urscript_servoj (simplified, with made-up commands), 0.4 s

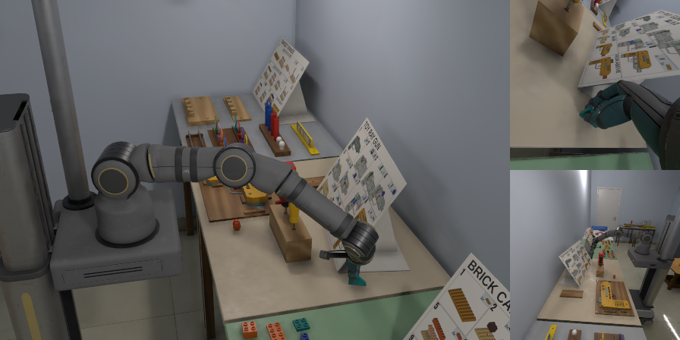R joints 14 78 -18 48 -117 -65 66, 596 -95 32, 1 0 -100, 45 89 1, 3, tips 13 32 104, 21 47 106, 5 48 105. Torso joints 583. Base. Camera 146 -1109 901, 17 87 -46, 98 -20 -1
servoj([0.2382, 1.3657, -0.3063, 0.8343, -2.0469, -1.1359, 1.1549])
rq_move(245)
set_thumb([0.013, 0.032, 0.104])
set_index([0.021, 0.047, 0.106])
set_middle([0.005, 0.048, 0.105])
set_torso([0.583])
set_base([0.000, 0.000, 0.0000])

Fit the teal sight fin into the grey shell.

servoj([0.2263, 1.3015, -0.3180, 0.8843, -2.0517, -1.1540, 1.1634])
rq_move(255)
set_thumb([0.015, 0.045, 0.100])
set_index([0.019, 0.040, 0.103])
set_middle([0.005, 0.042, 0.102])
